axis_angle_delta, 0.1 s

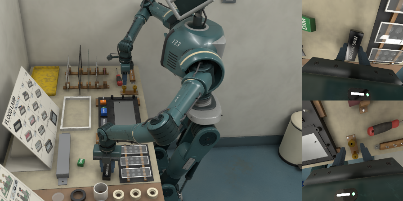R 303 -292 85, 1 0 -100, -1 -100 0, 44. L 411 295 22, 0 0 -100, -99 13 0, 33. Base. Camera 428 1299 1124, -14 -79 -59, -99 13 7

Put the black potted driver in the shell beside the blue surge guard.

right position: 0.0 0.0 0.0
left position: -0.1 0.0 1.0; rotation: -0.88 0.40 0.27 0.1; gripper: 2.1
base: 0.0 0.0 0.0
